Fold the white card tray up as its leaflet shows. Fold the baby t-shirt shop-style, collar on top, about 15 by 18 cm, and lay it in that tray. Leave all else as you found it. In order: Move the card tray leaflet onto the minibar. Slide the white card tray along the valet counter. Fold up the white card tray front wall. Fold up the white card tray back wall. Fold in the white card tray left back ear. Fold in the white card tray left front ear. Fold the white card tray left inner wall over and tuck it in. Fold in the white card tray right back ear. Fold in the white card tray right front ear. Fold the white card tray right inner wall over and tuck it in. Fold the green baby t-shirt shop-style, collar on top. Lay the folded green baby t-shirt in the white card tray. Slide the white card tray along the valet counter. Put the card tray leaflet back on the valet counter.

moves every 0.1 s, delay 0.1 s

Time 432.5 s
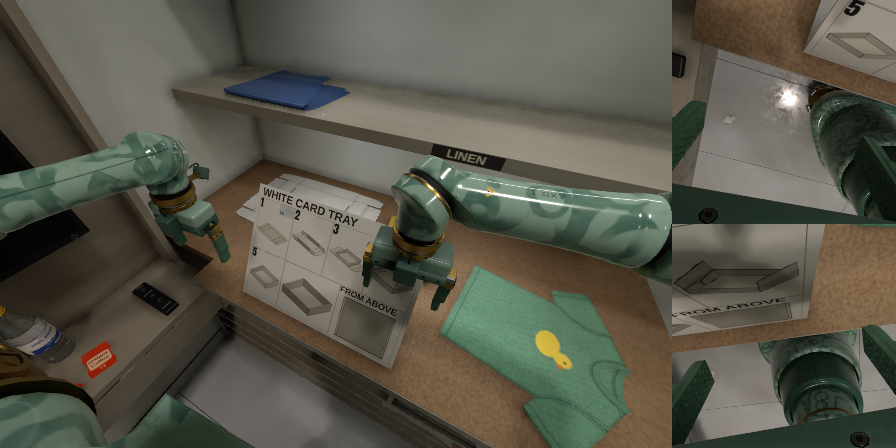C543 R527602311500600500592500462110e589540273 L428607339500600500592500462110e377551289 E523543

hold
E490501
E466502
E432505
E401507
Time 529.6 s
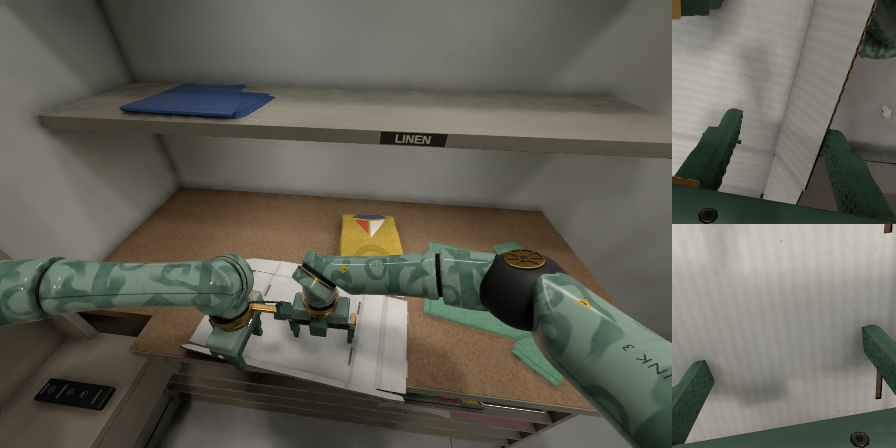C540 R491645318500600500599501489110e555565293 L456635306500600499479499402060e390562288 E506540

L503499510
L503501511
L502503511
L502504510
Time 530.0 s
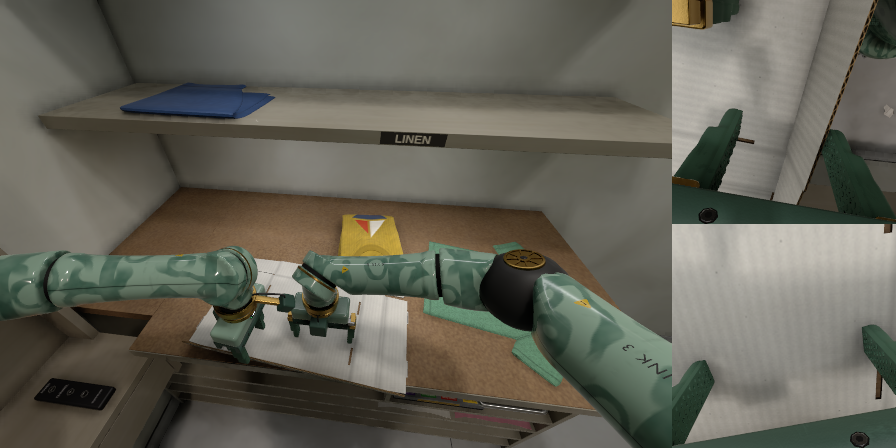C540 R491645318500600501599501489110e555565293 L457635309500600499479499402060e391562289 E506540

L501504507
L501503505
hold
hold
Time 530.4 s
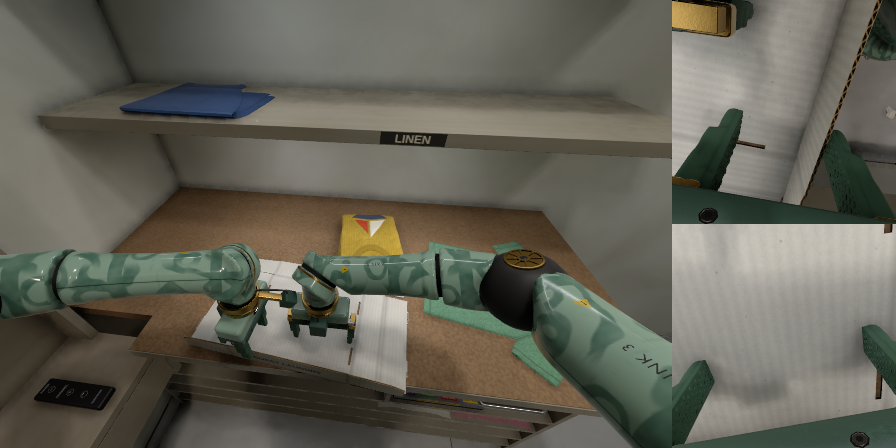C540 R491645318500600501599501489110e555565293 L458636311500600499479499402060e392563289 E506540

hold
L500500504
L501501506
L501501507
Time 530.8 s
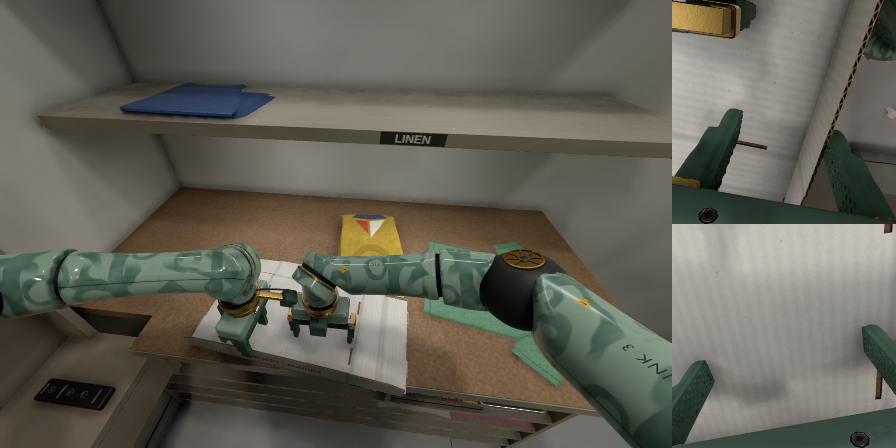C540 R491645318500600501599501489110e555565293 L458636312500600499479499402060e392563290 E506540

L501502508
L501502508
L501503508
L501503508
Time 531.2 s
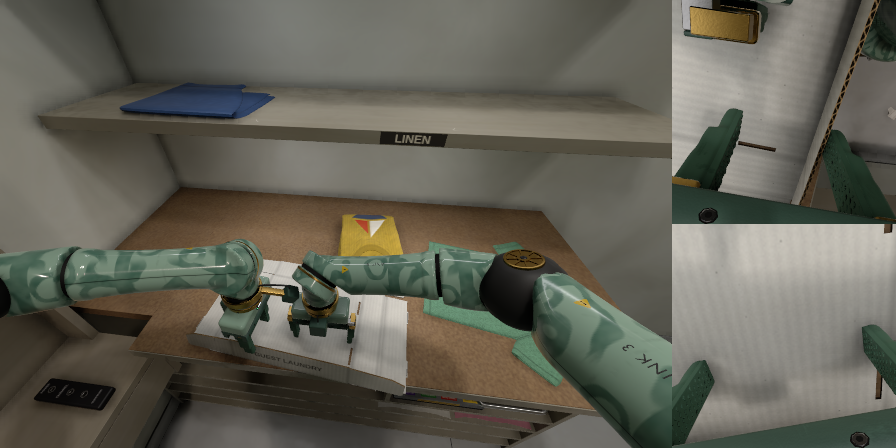C540 R491645318500600501599501489110e555565293 L458636314500600499479499402060e393563291 E506540

L501504507
hold
hold
hold
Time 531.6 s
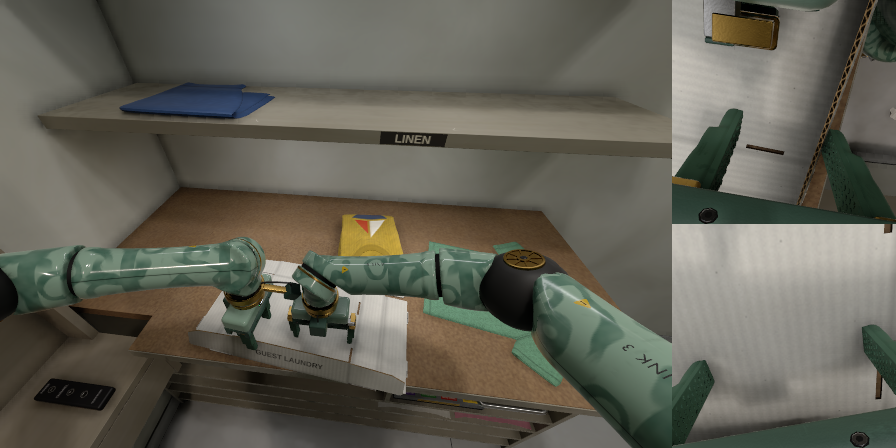C540 R491645318500600501599501489110e555565293 L459637316500600499479499402060e394563291 E506540

L499500498
L498499495
L498498492
L498497491
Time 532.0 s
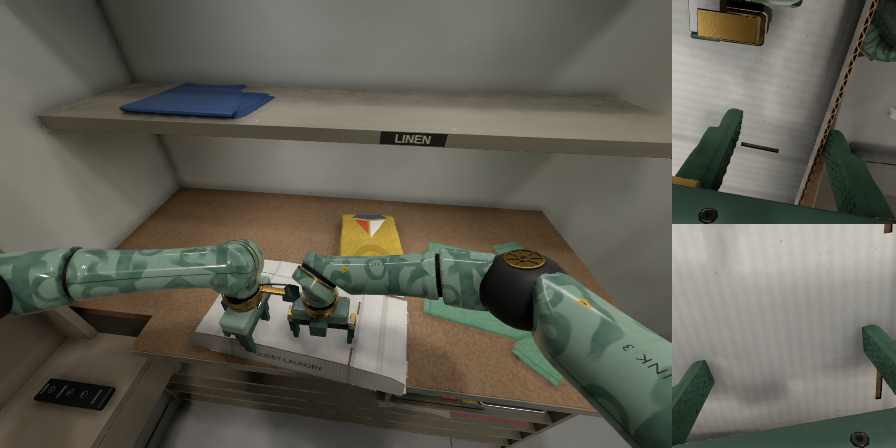C540 R491645318500600500599501489110e555565293 L458636313500600500479500402060e393563290 E506540

L497497491
L497496490
L497496489
L498495490
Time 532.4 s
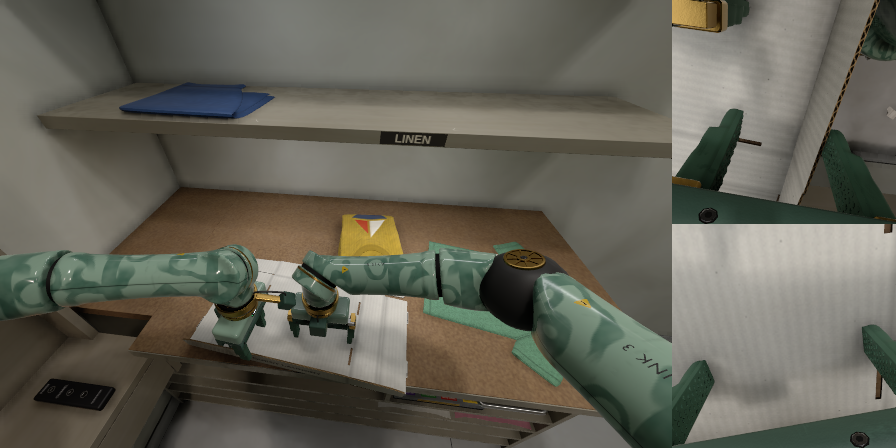C540 R491645318500600500599501489110e555565293 L457635309500600500479500402059e390562288 E506540

L498494490
L498494491
L498497494
L499499498
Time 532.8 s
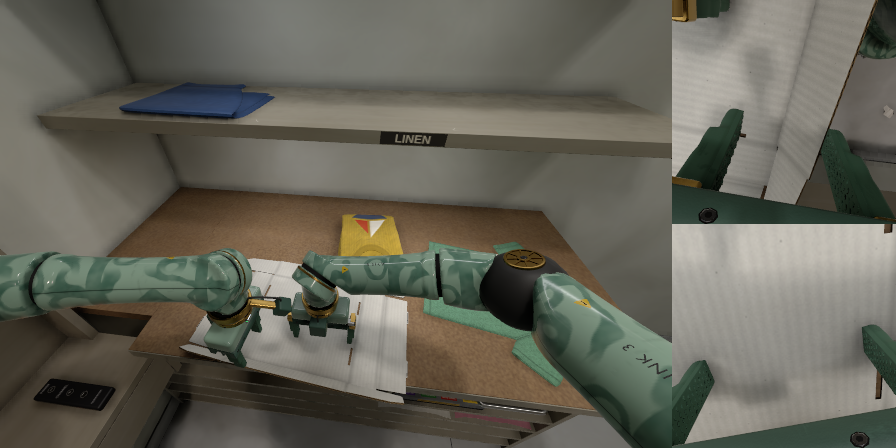C540 R491645318500600500599501489110e555565293 L456632305500600500479500402059e388561287 E506540

hold
hold
L495501496
L489503492500500500491
L485508489
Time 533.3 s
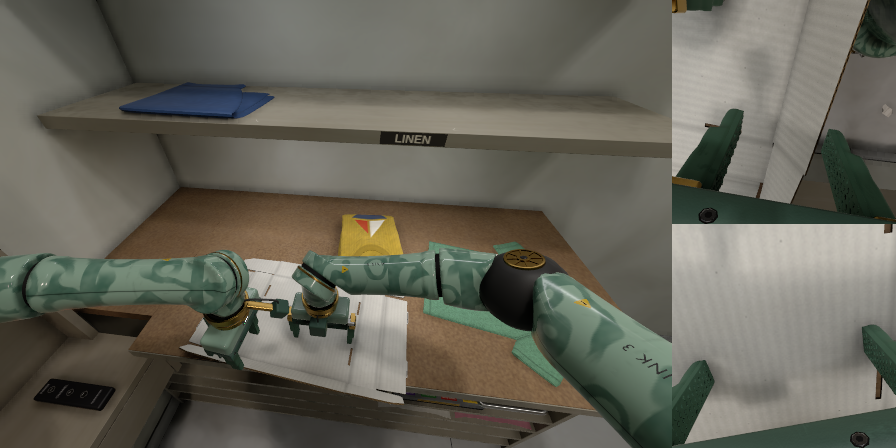C540 R491645318500600500599501489110e555565293 L454633303500600500479500402058e386561285 E506540

L486512490500500500482
L491513493
L496512497500500500490
L500508499
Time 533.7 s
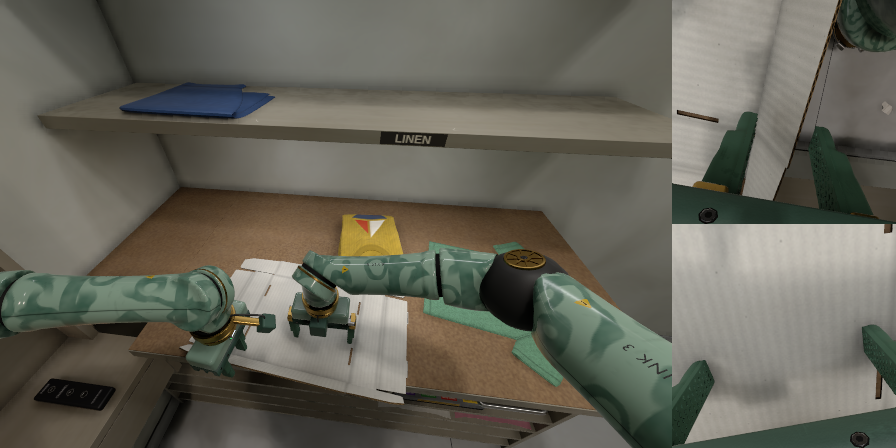C540 R491645318500600500599501489110e555565293 L450638300500600500479500402030e383563281 E506540

L501503501
L501499502
L501498504
L501496506
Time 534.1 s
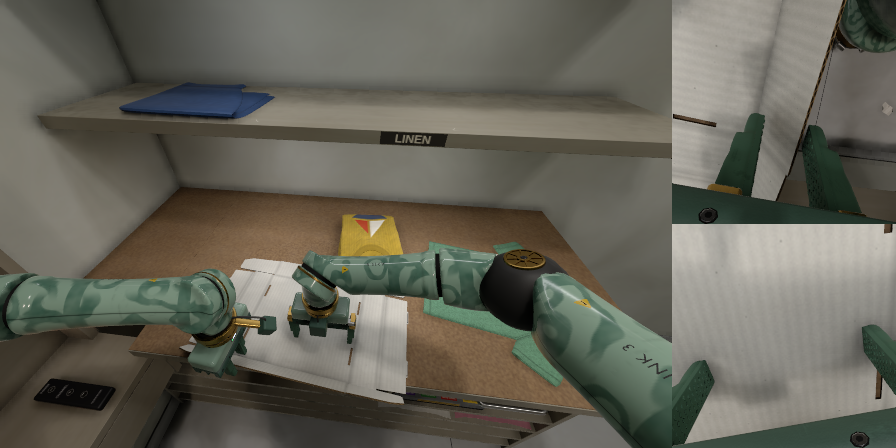C540 R491645318500600500599501489110e555565293 L450639301500600500479500402030e384563282 E506540

L501495508
L502495510
L502496511
L503497512
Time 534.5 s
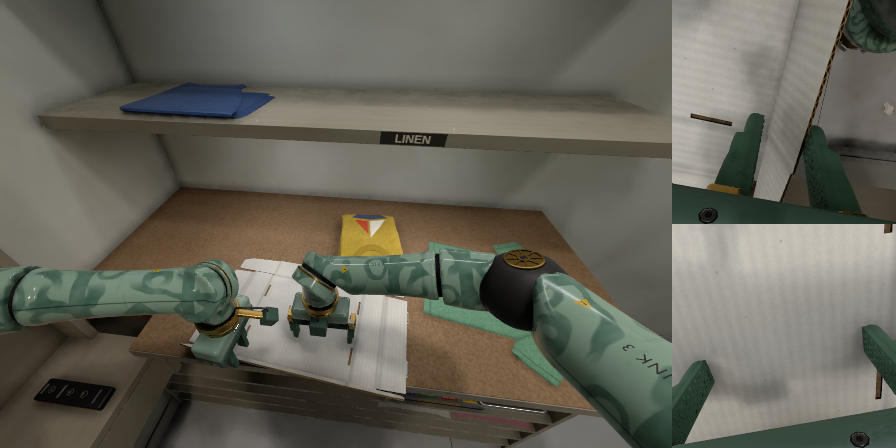C540 R491645318500600500599501489110e555565293 L451636305500600500479500402030e385562283 E506540

L503498512
L503500512
L503502512
L502503512
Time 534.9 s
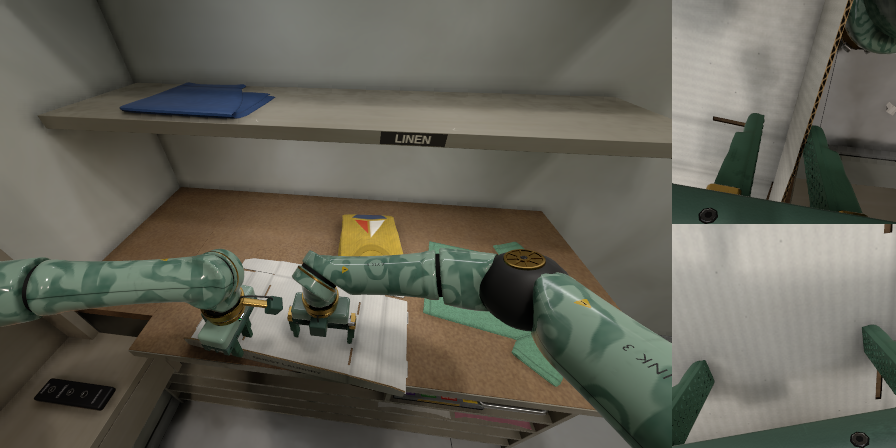C540 R491645318500600501599501489110e555565293 L452636309500600500479500402030e387562285 E506540

L502503511
L502504510
L502505510
L502506510
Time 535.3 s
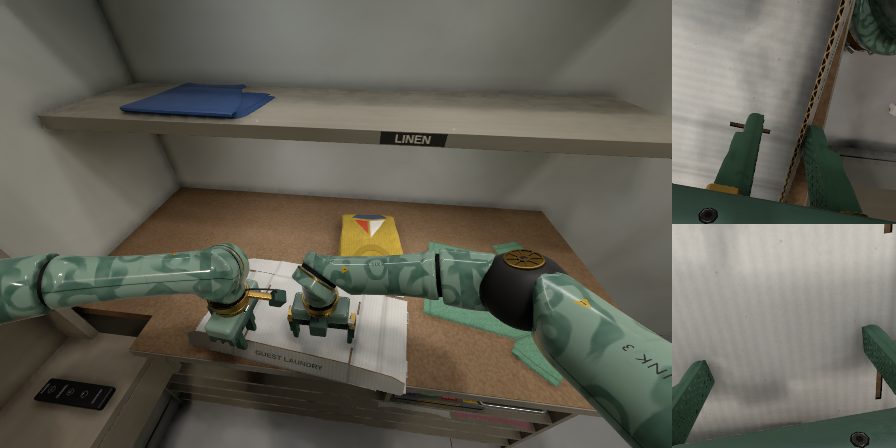C540 R491645318500600501599501489110e555565293 L453637313500600500479500402030e389563287 E506540

L502507509
L501507507
L501507506
L501507505
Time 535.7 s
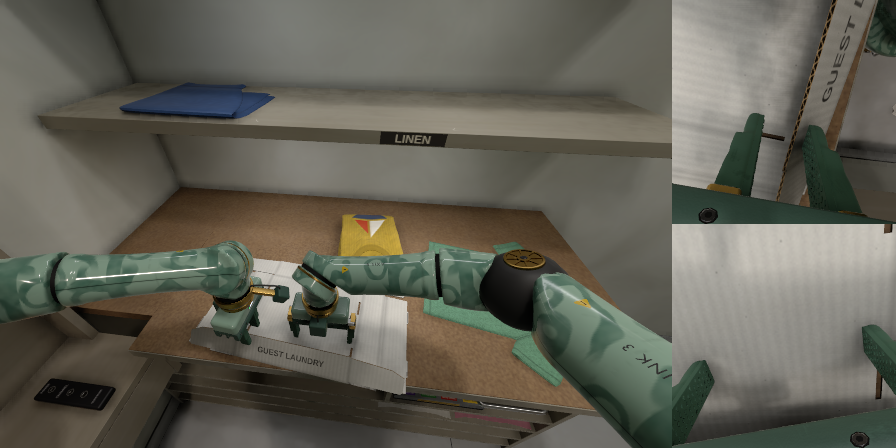C540 R491645318500600501599501489110e555565293 L453639316500600500479500402030e391564288 E506540

L501507503
L500506502
hold
hold
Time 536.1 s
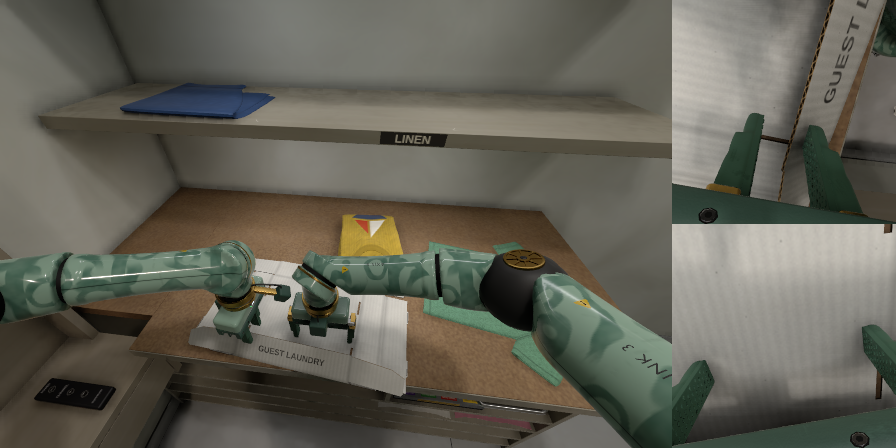C540 R491645318500600501599501489110e555565293 L454640317500600500479500402031e391564288 E506540

hold
hold
L499502498
L499499495
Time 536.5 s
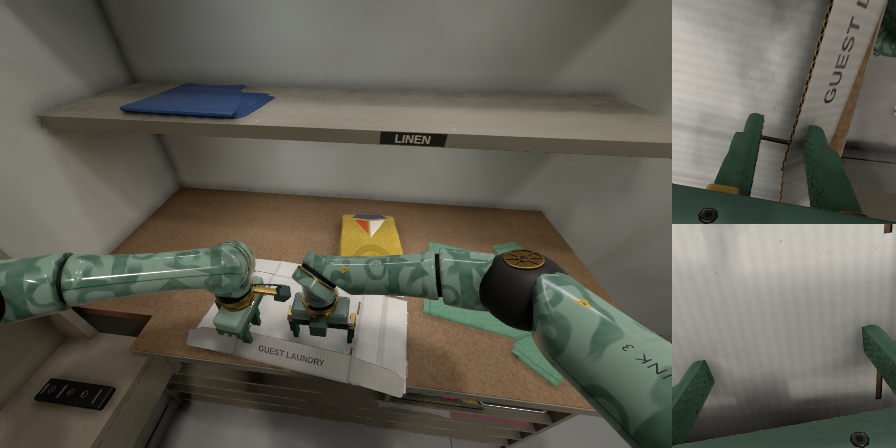C540 R491645318500600501599501489110e555565293 L453640317500600500479500402030e391564288 E506540

L498496493
L498495492
L498495491
L498495491
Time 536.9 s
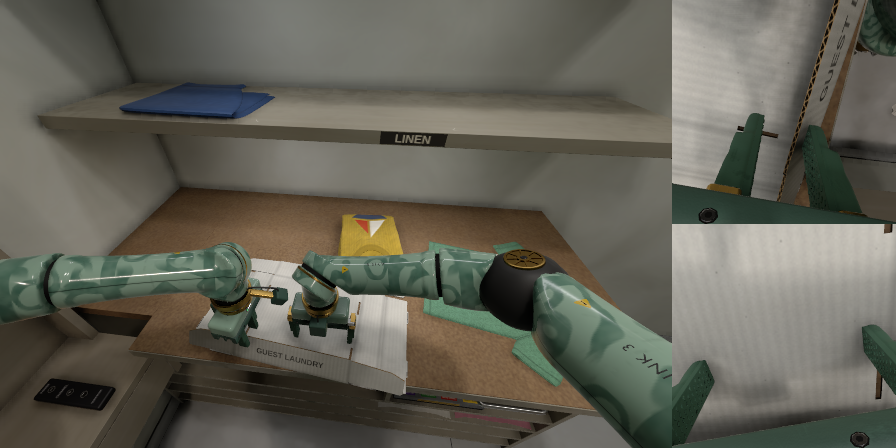C540 R491645318500600500599501489110e555565293 L453637313500600500479500402030e389563287 E506540

L498496491
L498497491500500500506
L498498492
L498499492500500500514
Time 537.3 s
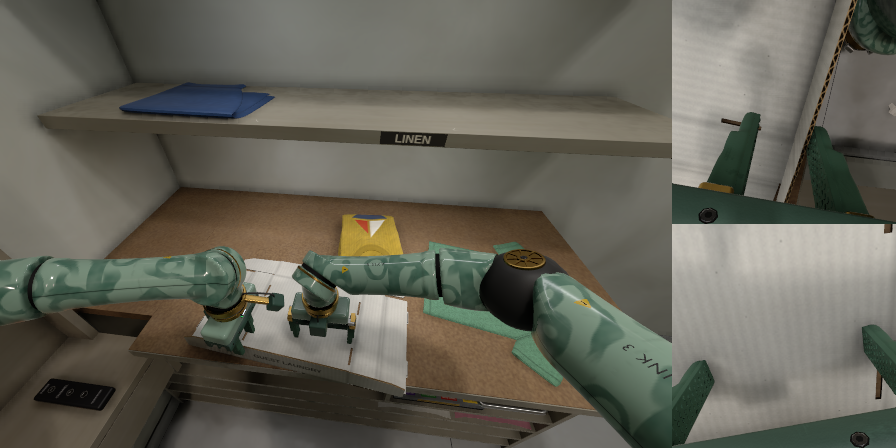C540 R491645318500600500599501489110e555565293 L452636309500600500479500402036e387562285 E506540

L498500493
L499502494500500500510
L499503495
L499503494
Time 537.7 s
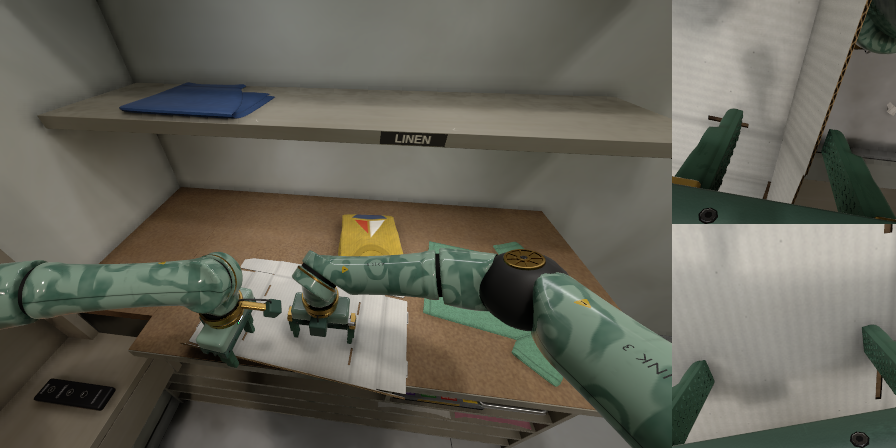C540 R491645318500600500599501489110e555565293 L451637307500600500479500402060e386562284 E506540

L499502496
hold
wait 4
L500501500
hold
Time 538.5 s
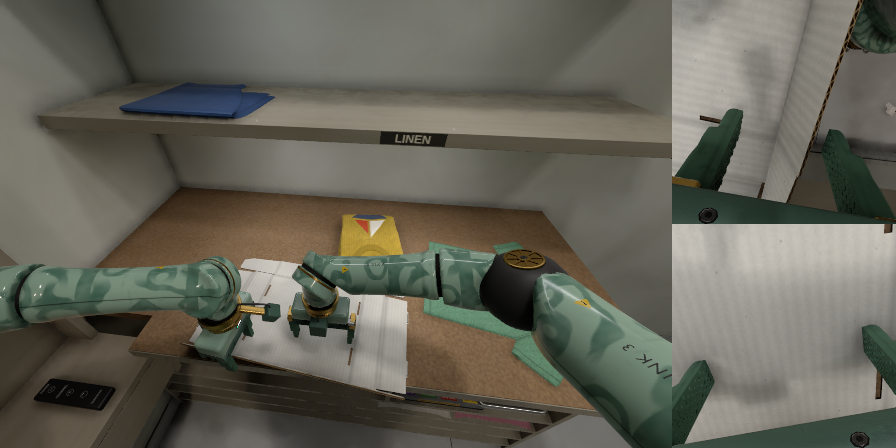C540 R491645318500600500599501489110e555565293 L451637306500600500479500402060e385562284 E506540

hold
hold
L500496501500500500503
L500492501500500500509
L500488504
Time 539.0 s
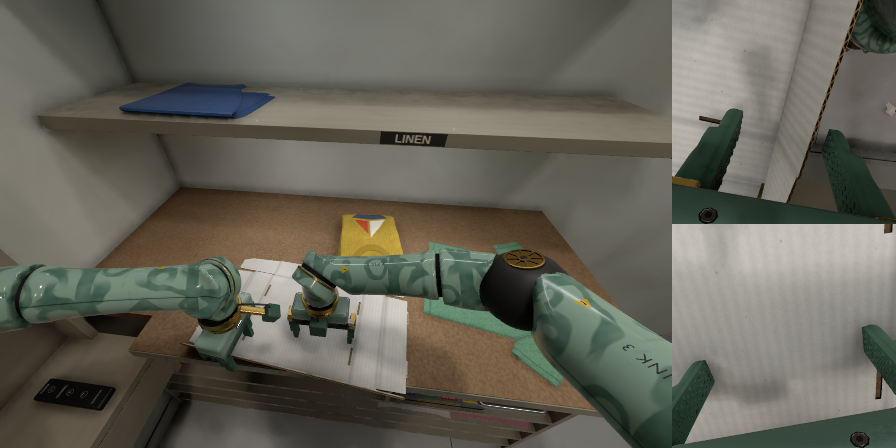C540 R491645318500600500599501489110e555565293 L451636306500600500479500402069e385562284 E506540

L501486508
R501506497 L503486514500499500500
R500506497500498499500 L504488520500499500504
R500506496500497499500 L505493525500499500500
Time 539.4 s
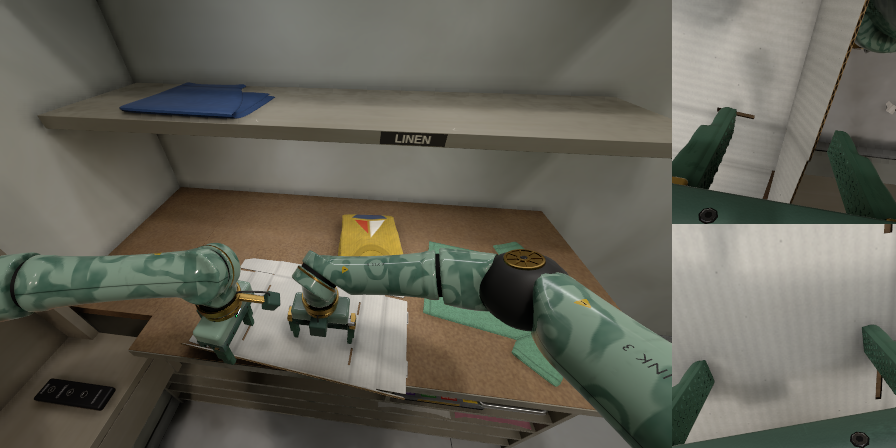C540 R491645318500600501599501489110e555565293 L452631310500600500480500402073e387559286 E506540

R500506495 L505497528500498500500
R500506495499496499500 L506498530500498500500
L506499530500498500500
R501505495499497499500 L505499530500498500500
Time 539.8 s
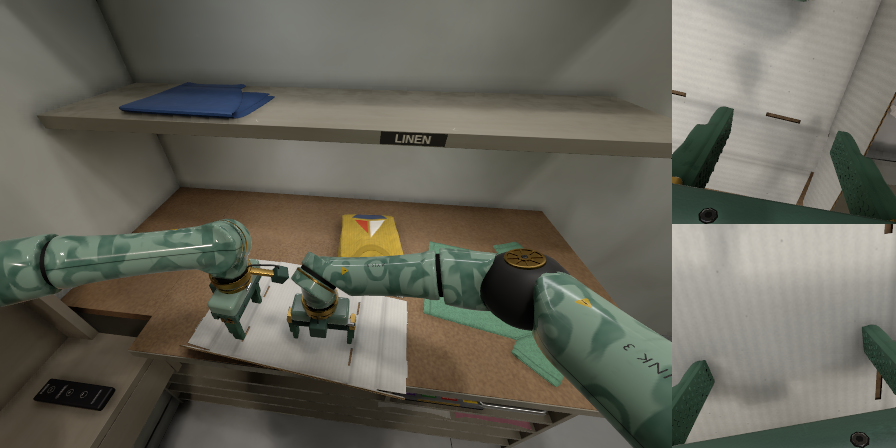C540 R491645317500600501600501491110e555565293 L454630322500600500482500402073e393559291 E506540

R501505495499496499500 L505499531500498500504
R501505495 L506498531500498499500
R500505495499496499500 L506498530501498499500
R500505495 L506499530501498500500
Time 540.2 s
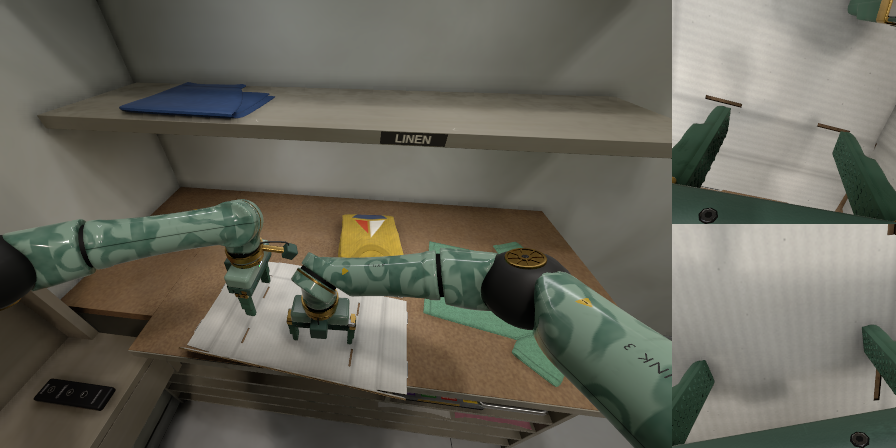C540 R491645317500600501600501494110e555565293 L456629336500600499485499401077e400559296 E506540

R500505495500496499500 L506499530
L506499530501498500500
R501505495499497499500 L506501528500498500503
R501505496499497499500 L508505524
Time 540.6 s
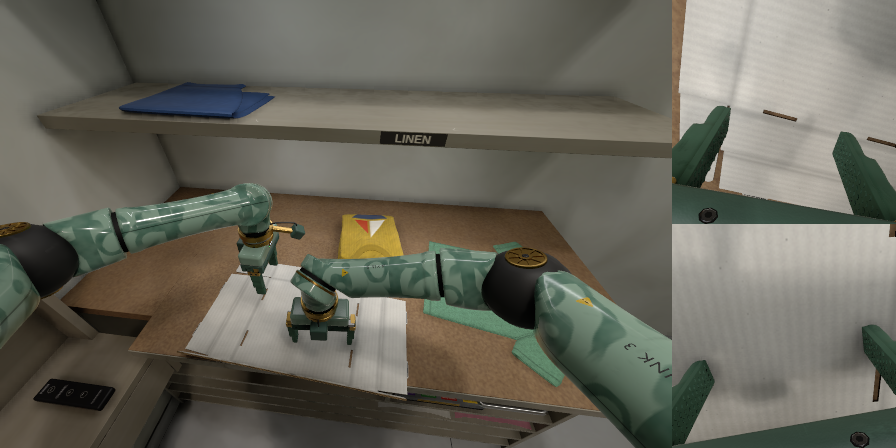C540 R490645316500600501600501497110e556565293 L459629349500600500488500401077e410560301 E506540

R500505496 L510510521500499500500
L512516516499499500500
L513520511498499500500
L513521507498500500500
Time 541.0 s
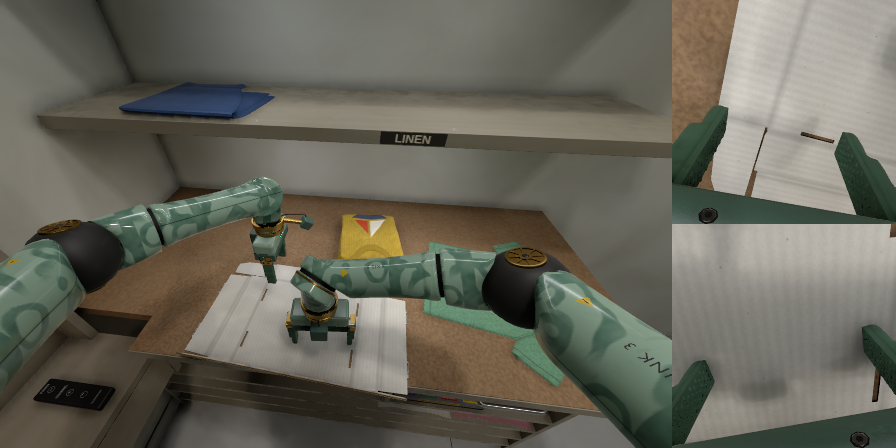C540 R490645316500600501600500498110e555565293 L463635357500600497489497401080e422564303 E506540

L512520504499500500500
L509514502
L506509501500500500500
L502504501
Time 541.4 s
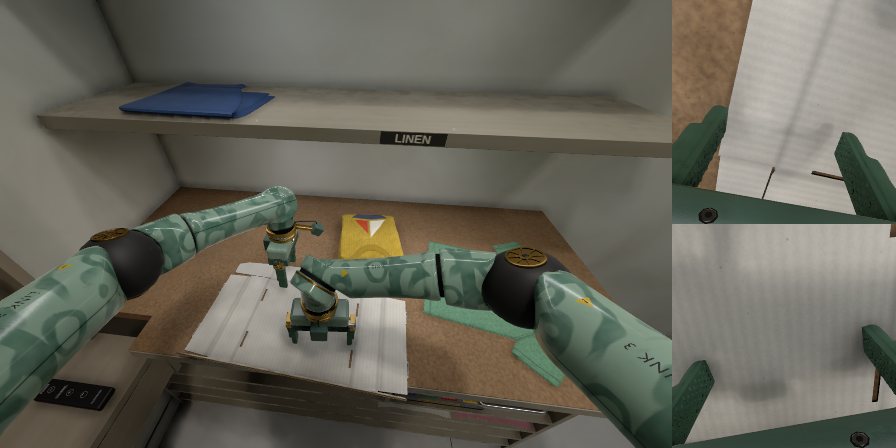C540 R490645316500600501600500498110e555565293 L468642359500600495490495401080e430567304 E506540

hold
hold
hold
L500500501
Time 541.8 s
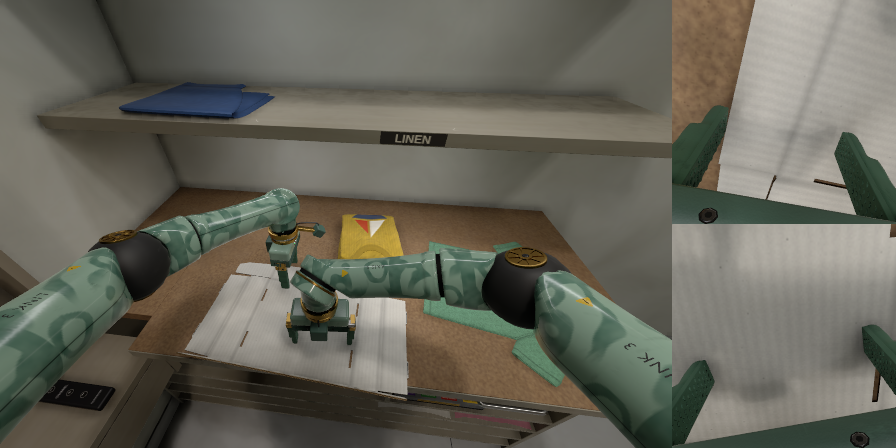C540 R490645316500600501600500498110e556565293 L468643359500600495489495401080e430567304 E506540

L500500502500501500500
L500501503500503500500
L500502504500504500500
L500503503500503500500
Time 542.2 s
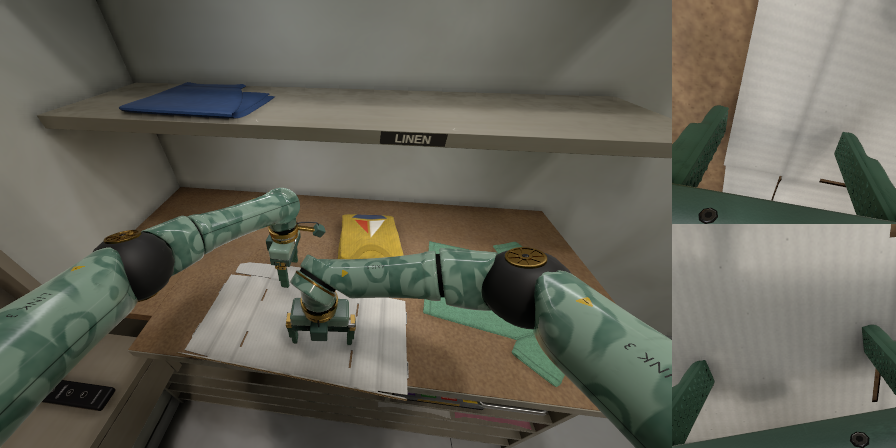C540 R490645316500600501600500498110e556565293 L468643361499600495486495401080e433568304 E506540

L500503503500502500500
L500504502500502500500
L500504501
L499504500
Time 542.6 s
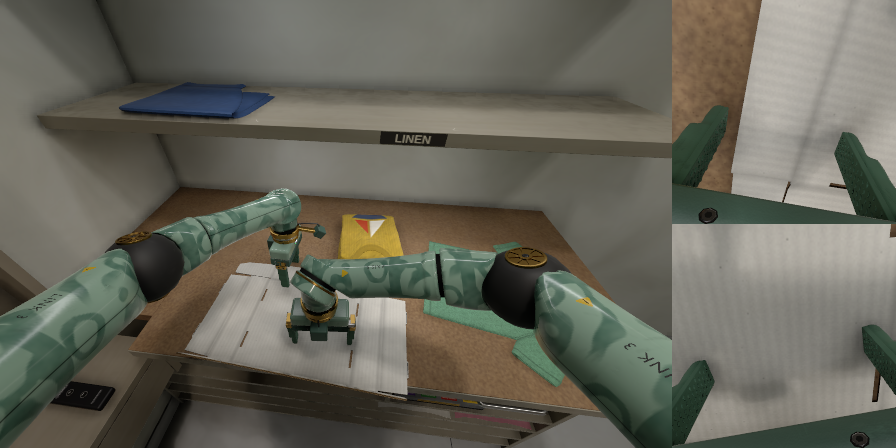C540 R490645316500600501600500498110e555565293 L468645362499600495483495402080e435568304 E506540

L500503500
hold
hold
hold
L499501500
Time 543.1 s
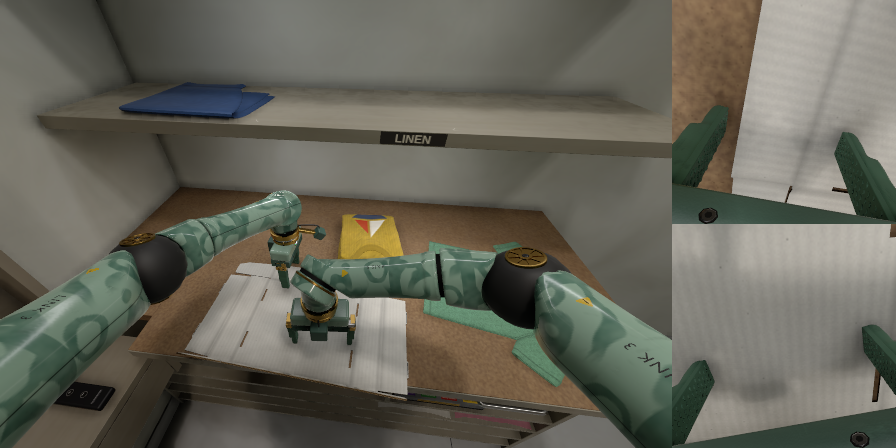C540 R490645316500600501600500498110e556565293 L468646362499600495483495402080e436569304 E506540

hold
L500501499
hold
hold
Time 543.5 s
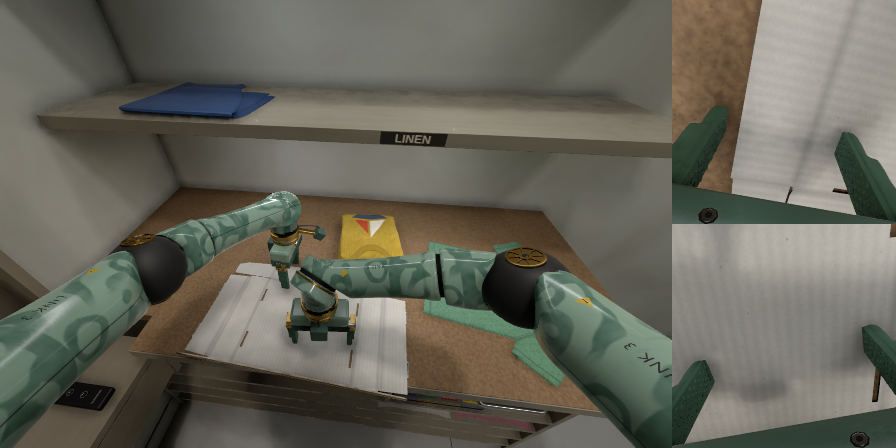C540 R490645316500600501600500498110e556565293 L468646362499600495483495402080e436569304 E506540

hold
L500501500
hold
hold
hold
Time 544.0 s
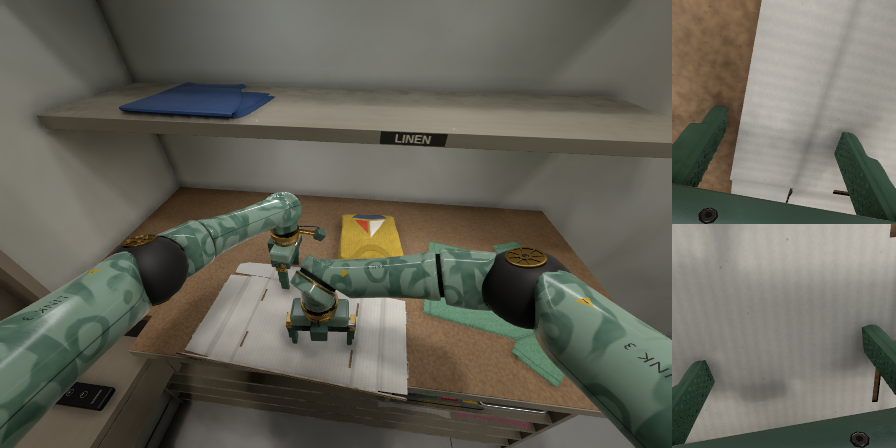C540 R490645316500600501600500498110e556565293 L468647362499600495483495402080e436569304 E506540

L500501500
L500502500
hold
hold
R501506497499498499500 L500501499
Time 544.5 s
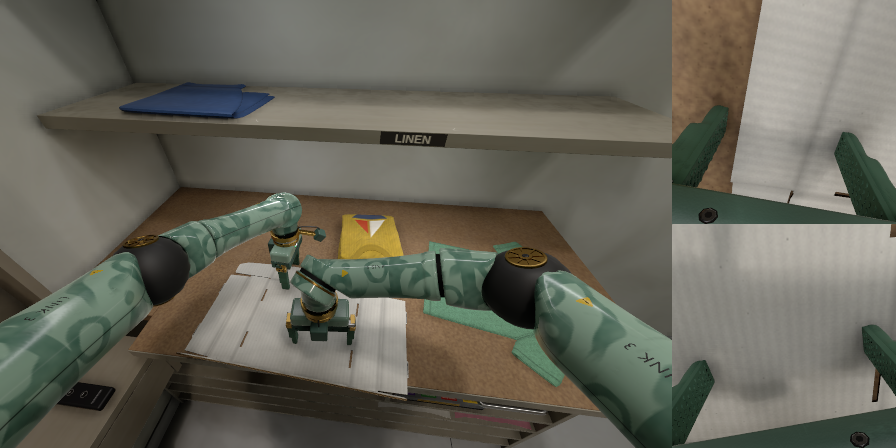C540 R490645316500600501600500498110e556565293 L468647362499600495483495402080e437569304 E506540

L500502499
hold
hold
L499501497
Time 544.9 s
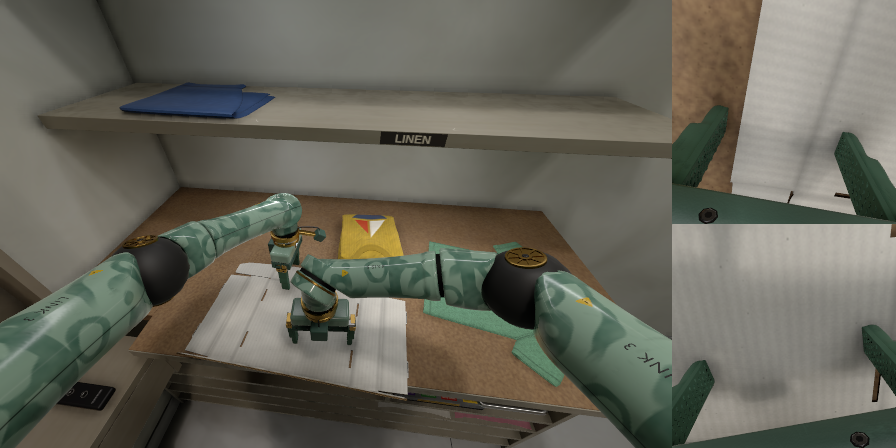C540 R490645316499600501600501498110e556565293 L468647362499600496483496402080e436569304 E506540

L499500495
L499500493
L498500493
L499500495
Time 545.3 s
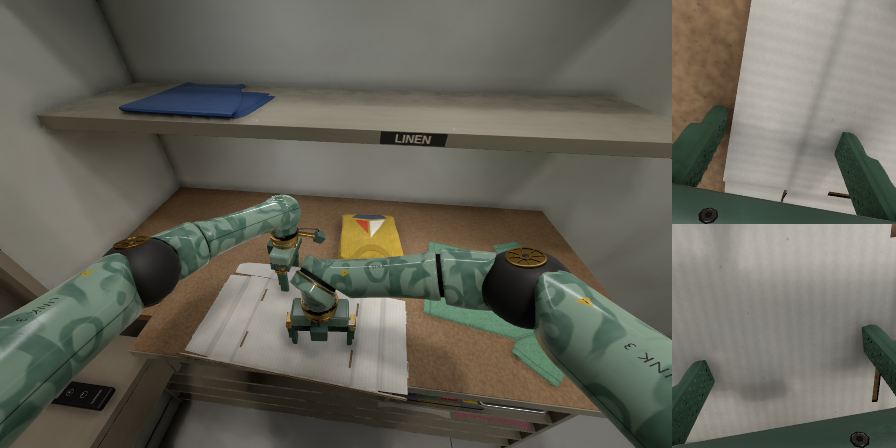C540 R490645316499600501600501498110e556565293 L468647360499600496483496402080e433570303 E506540

L499500497
hold
hold
L500498499
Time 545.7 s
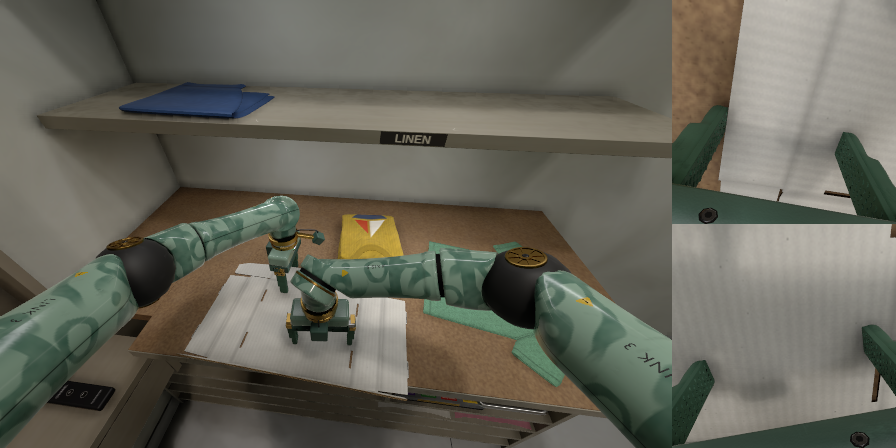C540 R490645315499600500600501499110e556565293 L467647359499600496483496402080e432570303 E506540

L500496499
L500494498e497494502
L500493498
L500491498
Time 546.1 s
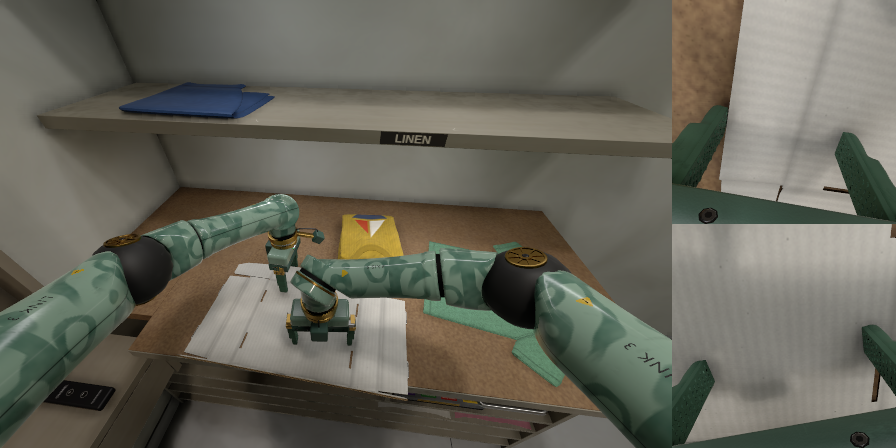C540 R490645315499600500600501499109e556565293 L467645359499600495483495402080e430568304 E506540

L500491498
L499492498
L499493497
L499494497
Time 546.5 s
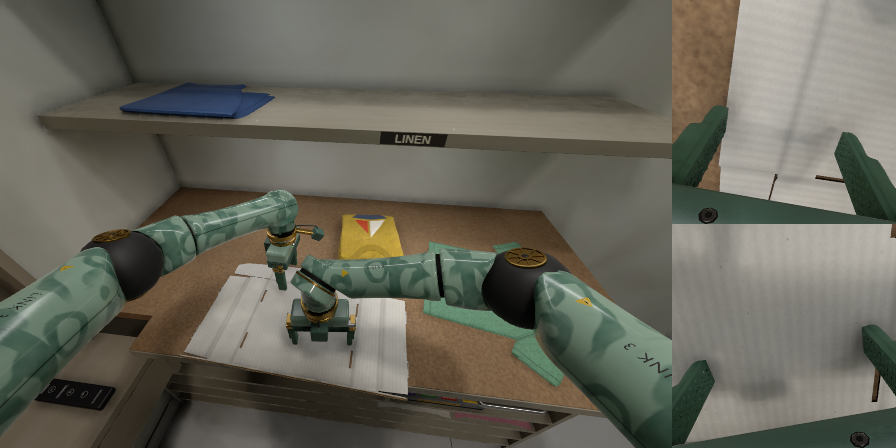C540 R490645315499600500600501499109e556565293 L467642358499600495483495402080e427567304 E506540

L500496498
L500498499
hold
hold
hold
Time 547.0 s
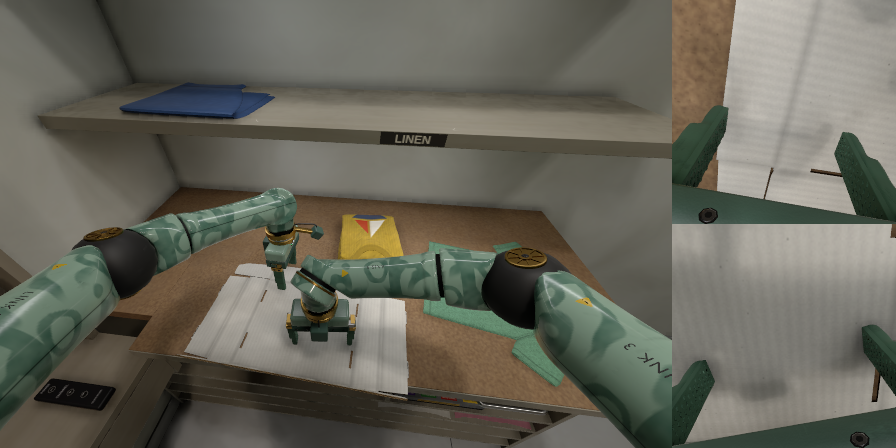C540 R490645315499600500600501499109e556565293 L467641357499600495483495402080e426566304 E506540

L501504502501500500510
L501508504502500500500
L501510505
L501511504
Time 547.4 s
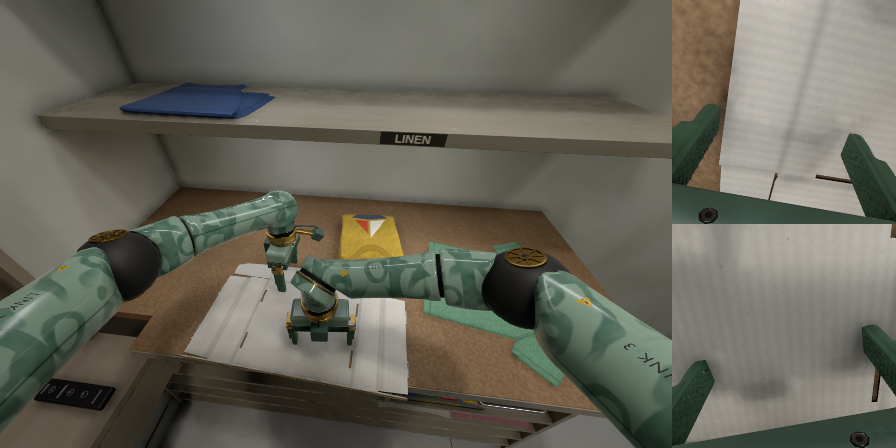C540 R490645315499600500600501499109e556565293 L467644358499600497483497401090e428567304 E506540

L501511502
L500510500
L499506498
L499502496
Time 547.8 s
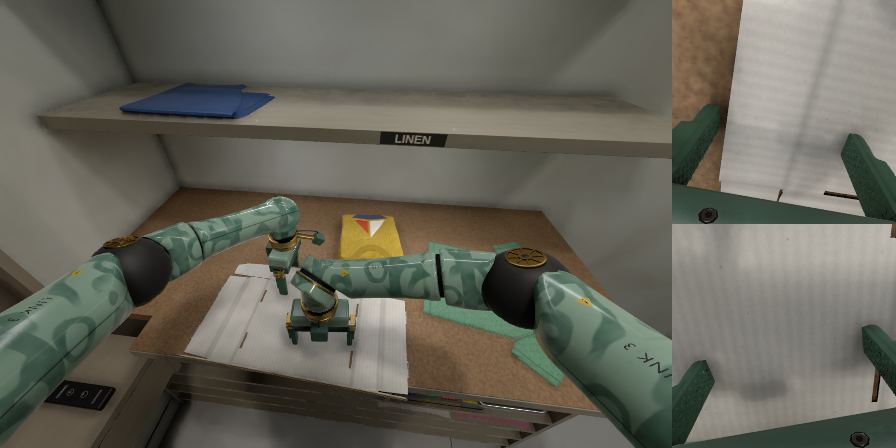C540 R490645315499600500600501499109e556565293 L467647359499600497483497401090e430569303 E506540

L499501495
L499501495
L499501495
L499501495
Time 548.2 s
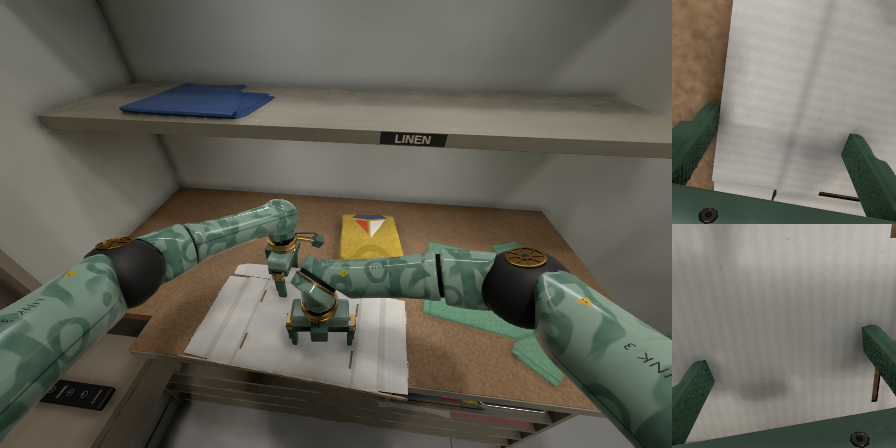C540 R490645315499600500600501499110e556565293 L467647357499600497483497401091e428570303 E506540

hold
L500500496
hold
hold
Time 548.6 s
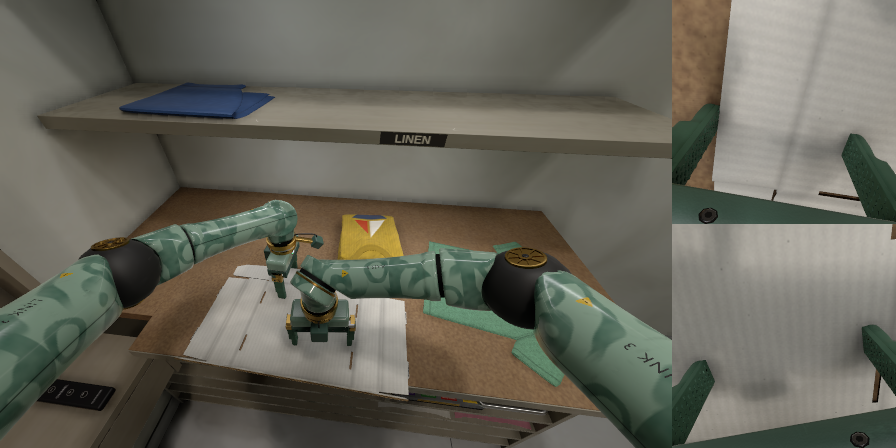C540 R490645315499600500600501500110e556565293 L467647356499600497483497401091e427570303 E506540

hold
L500498498
L500495497
L500493497
L500492496
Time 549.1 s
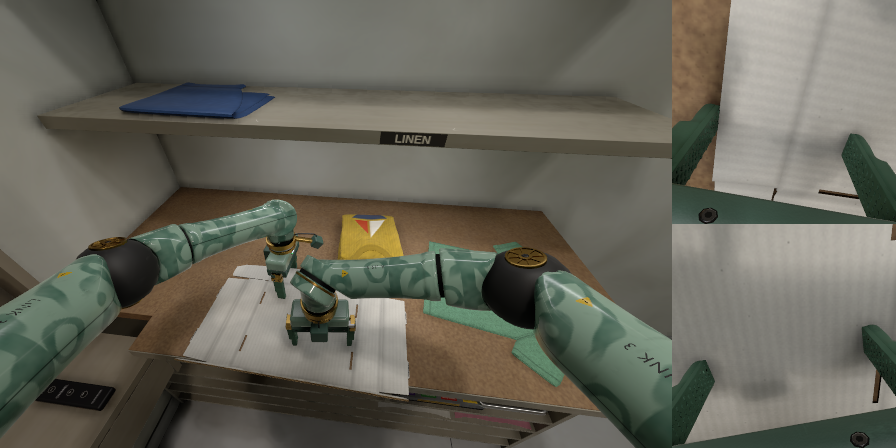C540 R490645315499600500600501500109e556565293 L466646356499600497484497401091e426569303 E506540

L501490495
R501505500 L501490494
L501491494
L501492494
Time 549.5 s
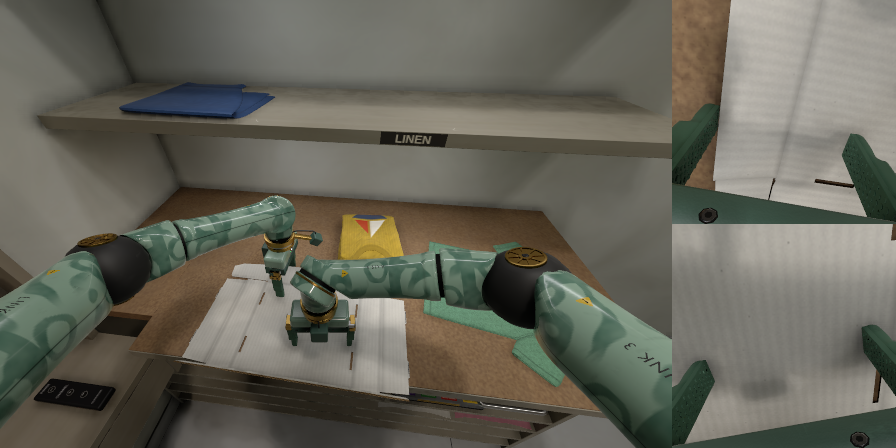C540 R490645315500600500600500501109e556565293 L466643355499600497484497401090e423567303 E506540

L500495498
hold
hold
hold
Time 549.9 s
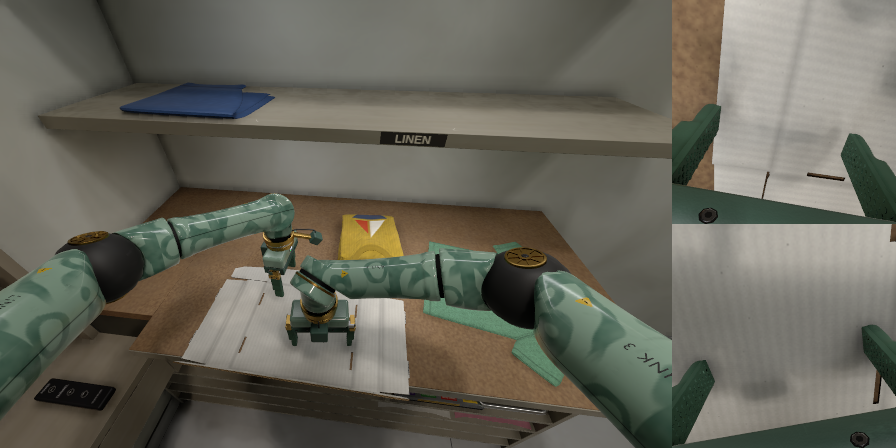C540 R490645315499600500600501501109e555565293 L467641354499600497483497401090e422567303 E506540

R501502500500501499496 L500499502500500500495
R501498500 L500499503
R502491499500502499495 L500499504500500500495
R501485498501504500500 L500498505
